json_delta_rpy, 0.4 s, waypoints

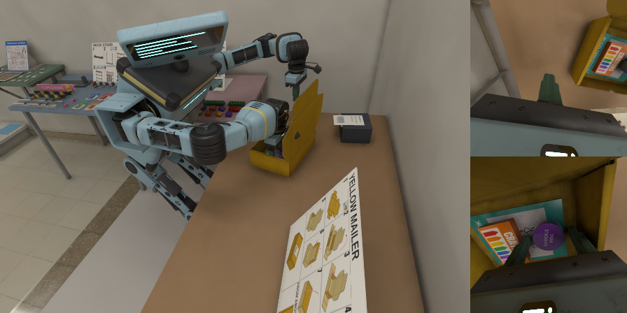R 510 4 28, 0 0 -100, -14 -99 0, 76. L 504 274 141, 0 0 -100, -16 -99 0, 0. Base. Camera 804 -809 720, -40 68 -62, 90 43 -12

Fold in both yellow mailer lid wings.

{"right": {"position": {"x": -0.1, "y": 0.0, "z": 28.8}, "rotation": {"roll": 0.1, "pitch": -0.1, "yaw": 0.0}}, "left": {"position": {"x": 15.9, "y": -14.3, "z": 37.9}, "rotation": {"roll": -6.5, "pitch": 2.6, "yaw": 4.4}}, "base": {"forward": 0.0, "left": -0.1, "turn_left": 0.0}}
